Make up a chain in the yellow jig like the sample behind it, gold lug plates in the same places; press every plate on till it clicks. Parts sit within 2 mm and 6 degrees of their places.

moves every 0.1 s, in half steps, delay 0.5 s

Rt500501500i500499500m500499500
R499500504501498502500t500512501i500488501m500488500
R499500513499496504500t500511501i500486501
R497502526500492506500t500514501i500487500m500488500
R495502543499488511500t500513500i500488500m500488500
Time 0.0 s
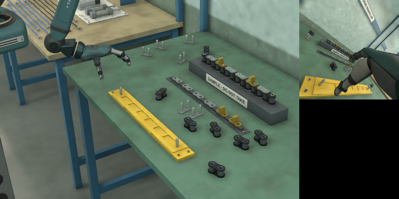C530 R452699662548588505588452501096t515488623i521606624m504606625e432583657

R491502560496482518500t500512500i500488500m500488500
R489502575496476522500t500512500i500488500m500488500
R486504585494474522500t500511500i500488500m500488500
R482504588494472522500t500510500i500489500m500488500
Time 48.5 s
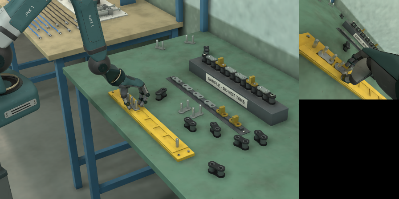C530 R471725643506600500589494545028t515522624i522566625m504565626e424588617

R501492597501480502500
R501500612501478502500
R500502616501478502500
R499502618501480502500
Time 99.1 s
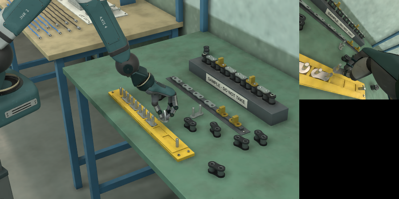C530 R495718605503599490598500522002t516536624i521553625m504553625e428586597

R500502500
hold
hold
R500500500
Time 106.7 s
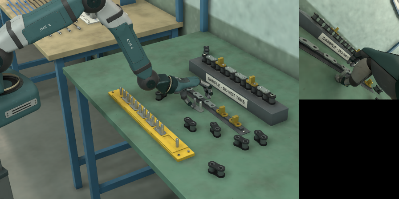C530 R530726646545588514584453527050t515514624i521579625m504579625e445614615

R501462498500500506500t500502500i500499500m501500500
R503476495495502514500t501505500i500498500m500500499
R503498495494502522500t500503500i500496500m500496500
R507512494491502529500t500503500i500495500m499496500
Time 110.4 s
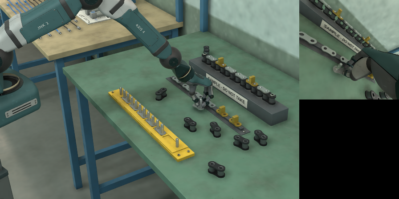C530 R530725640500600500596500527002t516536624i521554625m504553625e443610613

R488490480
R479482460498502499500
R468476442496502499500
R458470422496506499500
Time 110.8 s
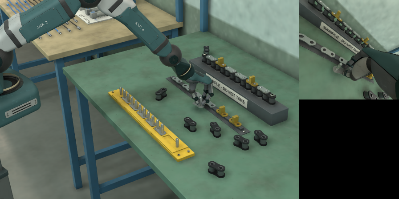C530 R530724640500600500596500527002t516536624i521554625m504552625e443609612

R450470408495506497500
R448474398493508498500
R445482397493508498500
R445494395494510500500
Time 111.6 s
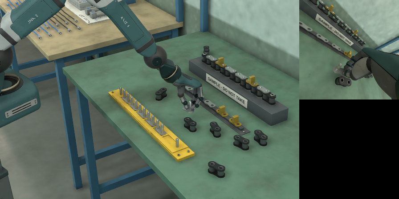C530 R517716616503600495598498521002t516536624i521554625m504552625e434592600

R476510450496506499500
R486510473
R495510489
R499510498
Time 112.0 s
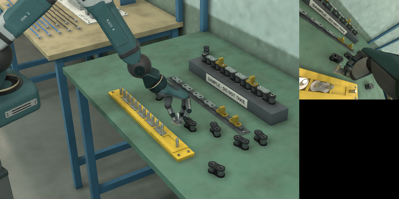C530 R505717596504599490599498514002t516536624i521554625m504552625e431588592

R502506499
R499504498
hold
hold
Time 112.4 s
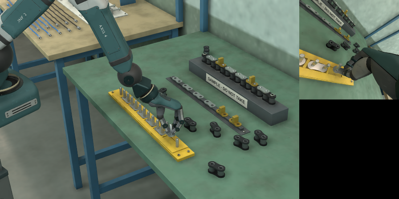C530 R501719587504599488599497510002t516536624i521554625m504552625e431588589

hold
Rt499505499
hold
hold
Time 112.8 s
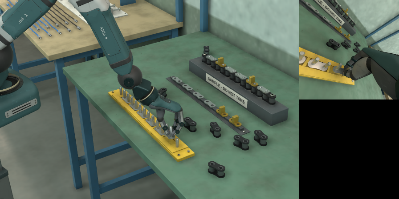C530 R501720587504599488599497510002t516536624i521554625m504552625e432589589

R502502501501502504500
R502506501502502508500
R502510499503504510500
R502510499503504512500
R502510499
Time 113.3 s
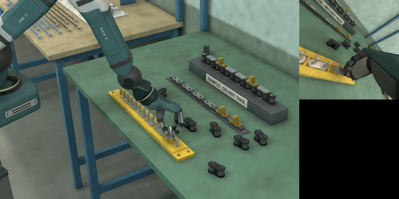C530 R501720587504599488599498510002t515536625i521554625m504552625e432589589

R502508501
R503506505
R504502507
R502504506499498496500
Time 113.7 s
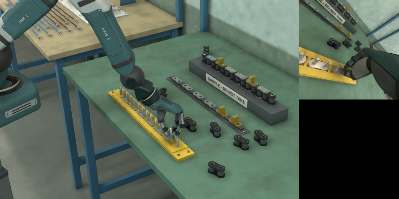C530 R501722587499599489600502509002t515536625i521554625m504552625e432590589

R499508504498498494500
R497508503498498492500
R499506502500498492500
R501504504500498492500
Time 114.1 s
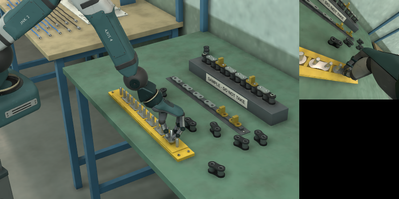C530 R502723588496599490600505508002t515536625i521554625m504552625e434592589

R501504502497498490500
R498504501496496486500
R495506497495496483500t501504499i500499500m500498500
R496502499498498486500t500501500m500499500
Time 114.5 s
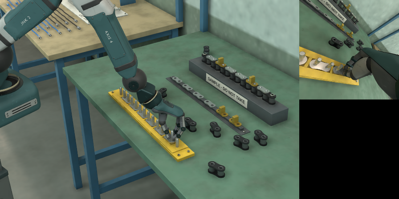C530 R502725588499599490600502509002t514537624i521553625m504553626e434593589

Rt500499500i500501500m500501500
R500498500t500497500i500503500m500503499
R500498500t500495500i500505500m500505499
Rt500489500i500512500m500513500
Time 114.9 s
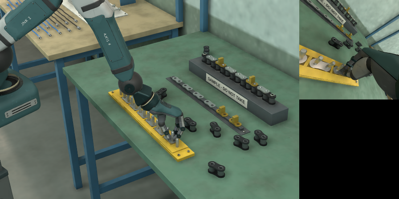C530 R502725588509599488599493511001t514537624i521553625m504553626e436594589

Rt500493500i500510500m501510500
Rt501497500
Rm500501499
R500498500t501501500
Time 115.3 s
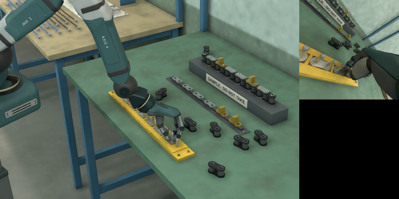C530 R502725588513598487599488512005t514535625i521554625m503555626e436594589

R500490500
R500480500
R500462500501502504500
R502450499504504507500
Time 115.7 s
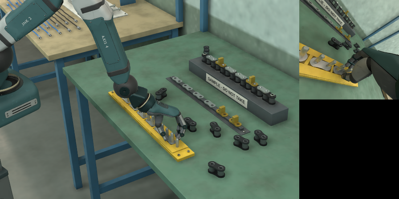C530 R502725588513598487599488512024t515527625i521565625m504566626e436594589

R501450498506508513500
R503460497509510516500
R504474499506508515500
R502484499505504509500
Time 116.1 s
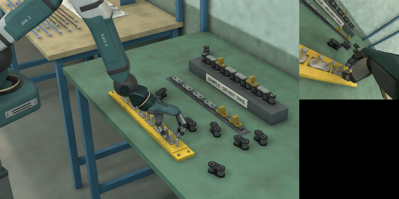C530 R502722588513598487599489512023t515528625i521565625m504566625e433591589

R500492500
R500496500
R500500500500500500500
hold
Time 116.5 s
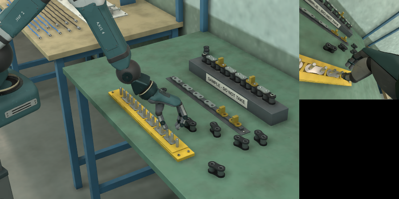C530 R502713588503600492600497506023t515528625i521565625m504566625e427585589

hold
Rt500496501i500506502m501496498
Rt499484502i498519503m501484486
Rt500470501i496531501m501480469
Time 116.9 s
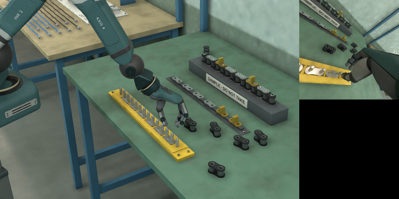C530 R502712588500600493600500505023t515528625i521565625m504566625e426584589

Rt500466497i495532496m502482460
Rt501475496i496521495m501493469
Rm501499481
hold
Rm500501496
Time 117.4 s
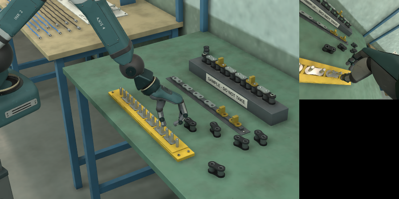C530 R502712588500600493600500505040t515512627i520585629m505550609e426584589

hold
R501500498t499511501i499492501
R504500493501504498500t499516502i499487501
R512502482503508497500t500515501
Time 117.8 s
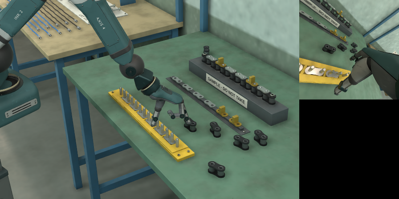C530 R502712588500600493600500505070t516488623i516603625m506543577e426584589

R522506467504512493500t500511500i500495499
R534508449505518488500t500510500i500493499
R546512432508524483500t500512500i500491500
R554512417507528479500t500510500i500490500
R558514410506528478500t500499500i501500500
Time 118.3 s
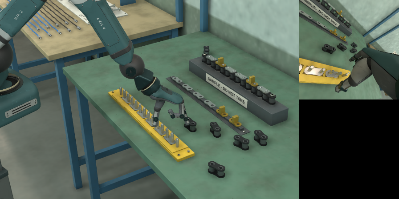C530 R502712587501600493600499504057t515497625i515595627m506544574e427584589

R560516407506526476500t500503499i501496499m500500498
R560516407504524476500t500502500i500495500m501500500
R558516410504522476500i500495500m500500501
R549514420502518479500t500502500m500500501
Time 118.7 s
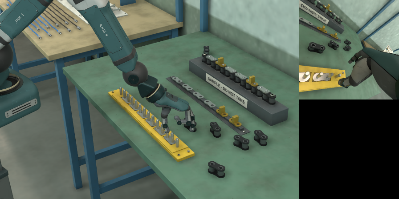C530 R509713578508600496599492491038t515511625i515584626m506544574e430588585

R540512435501514481500t500506499i500495499m500500497
R527510455499508488500t500501500i500499500m500499500
R515508473500504492500m500500501
R507504486499502496500
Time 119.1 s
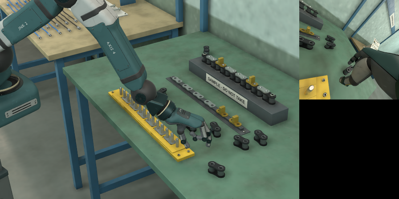C530 R522717560523597498593478472030t515516624i515578625m506544573e436597576

hold
hold
hold
R496508501
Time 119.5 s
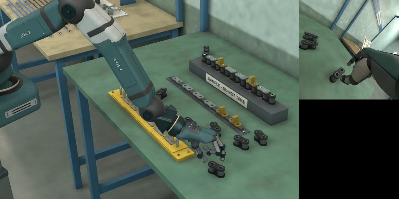C530 R531719547534594497587468463024t515520624i515574625m506544573e441606570

R495518503
R495528503
R499530502
R503522503
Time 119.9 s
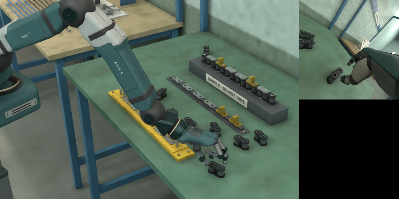C530 R532720545535593496586466462026t515518625i515575626m506544575e441607569

R510508508
R514500515500498500500
R516500522500496500500
R521500525500494500500
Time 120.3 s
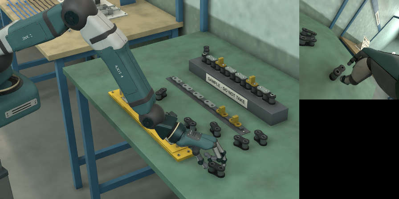C530 R531724545535593496586466462026t515518625i515575626m506544575e442609569

R525500522
R526498518500496500500
R527498515499496498500
R528500513
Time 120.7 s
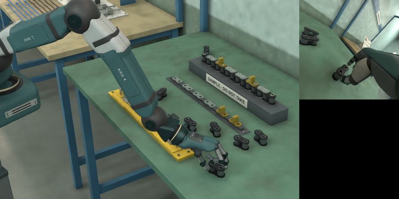C530 R534726547535593497587466463027t515518625i515575626m506544575e444612569

R529500509500498500500
R530498504
R527498501500498500500
R516500500
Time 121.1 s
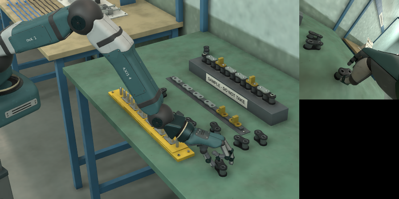C530 R539726552536593498588466466027t515518625i515575626m506544575e446614572

hold
R496498501
R490498501500500500500t501502500i500498500
R492500500502502506500t500506499i500494499m500500498
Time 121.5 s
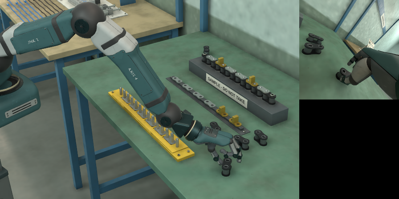C530 R545726553536593499588466468027t515518625i515575626m506544575e447617573

R497500497506502515500t500506499m500500497
R500500492509504525500t499500500i500501500m500499500
R499500490512506530500t500497500m500500502
R497498488513506532500m500500502
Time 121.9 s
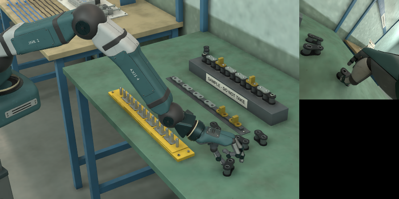C530 R546726553536593499588466468027t515518625i515575626m506544575e447618573

R497498490512506530500
R498498492508504523500
R499500496506502513500
R499498498502502506500
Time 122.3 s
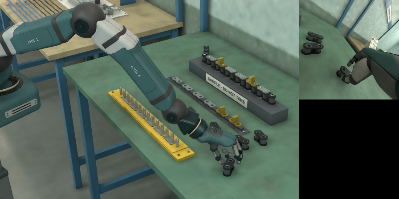C530 R544726552524597503591479465021t515522624i515572625m506543573e447616573

hold
R500498500500500500500
R500500500
Rt500505500i500495500
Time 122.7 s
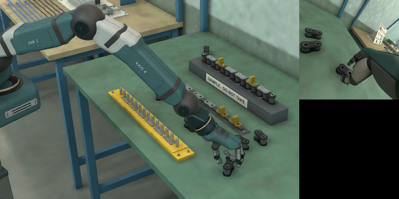C530 R543726551505599510592499460024t515520624i515574625m506543574e447618571

R502504499
R502506499i500495500
Rt500503500i500495500
Rt500503500i500495500
Ri500495500
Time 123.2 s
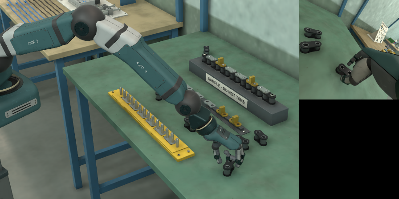C530 R543726551505599510592500460024t515520624i515574625m506543574e447618571

Rt500503500i500495500
Rt500503500i499500500
Rt500501500i500497499
Rt500505499i501493498m500500498
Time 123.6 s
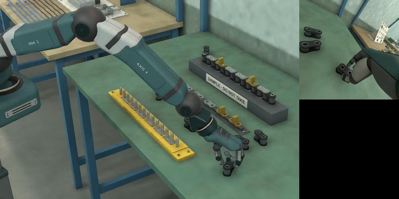C530 R544726551505599510592500460015t515525624i516567625m506543574e447619571

Rt500506499i501491498m500500497
R500496500t500507498m500500497
R500490500t500508498i501492498m500500497
R500478500m500500497
R500470500m500500497
R500476500
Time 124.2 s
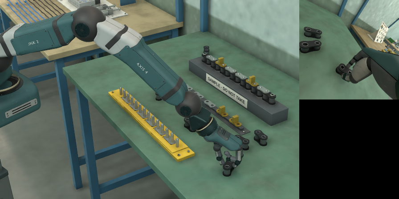C530 R544726551505599510592500460012t515527624i515564625m506544573e447619571

R500488500m500500497
hold
hold
R494496508t501508498m500500497
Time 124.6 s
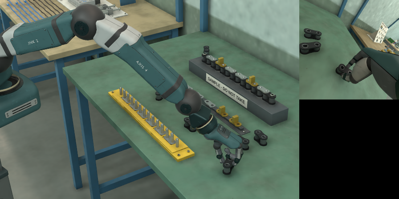C530 R544723551505599510592500460012t515527624i515563625m507544569e446616572

R485494521500498500500
R471490539500494500500
R457488555501492502500m500501498
R445484573500490500500
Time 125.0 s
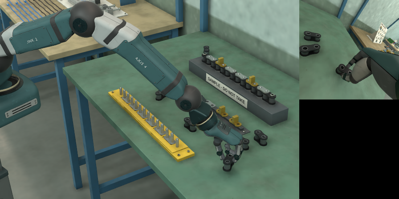C530 R544722551505599510592500460012t515527624i515563625m507544567e446615572

R436482586500486500500
R431482591499486502500
R432482593501484502500
R432482595501484502500
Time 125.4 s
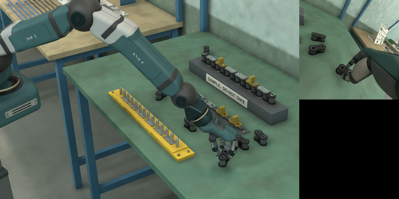C530 R538720558504599510593500463012t515527624i515563625m507544564e444609575

R431482597501484502500
R431482597501482502500
R433482597500480500500
R433482597500480500500
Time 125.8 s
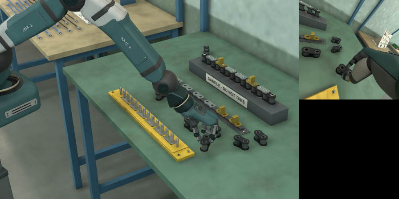C530 R525716575503599510596499472012t515527624i515563625m507545562e438597582

R431482595501480502500
R429482598501478502500
R431484597501478502500
R432488599501476502500
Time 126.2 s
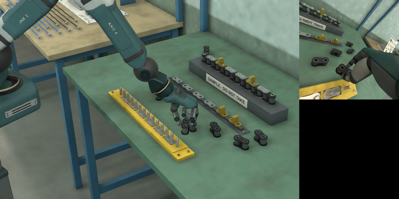C530 R512713592502599510599500483012t515527624i515563625m507545562e432590589

R430492600501474502500
R430494600500474500500
R430496600500474500500
R428498600501472502500
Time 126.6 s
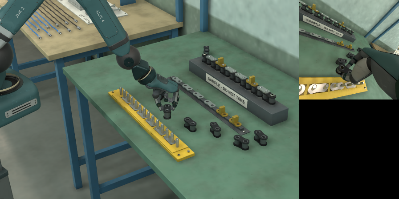C530 R496709613501600510600499500012t515527624i515563625m507545562e423581599

R428500602501472502500
R428500602501472502500
R430498600500470500500
R432500595500472500500
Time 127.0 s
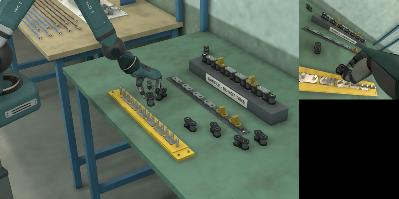C530 R484708630499600509599499516012t515527624i515563625m507545562e417578605

R438502585500474500500
R452504567501480502500
R466504549501486502500
R481508530
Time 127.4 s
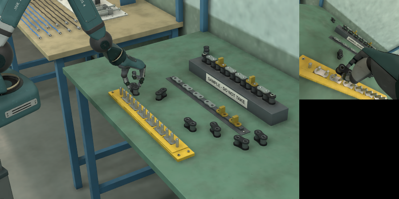C530 R468708651497600508593500538012t515527624i515563625m507545562e410576614

R491510513
R497508505502500499500
R499506502
hold
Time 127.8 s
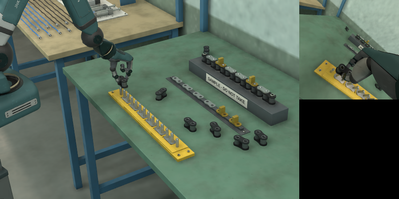C530 R458708664496600507587500550012t515527624i515563625m507545562e407576619

R500502500
hold
hold
hold
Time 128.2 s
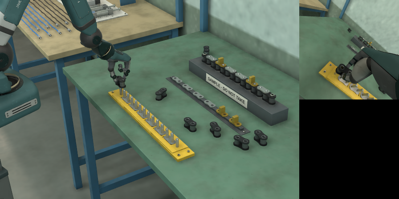C530 R457710666495600508586500552012t515527624i515563625m507545562e408578622

R504506499502502499500
R508512498504504499500
R508512498504504499500
R506510498
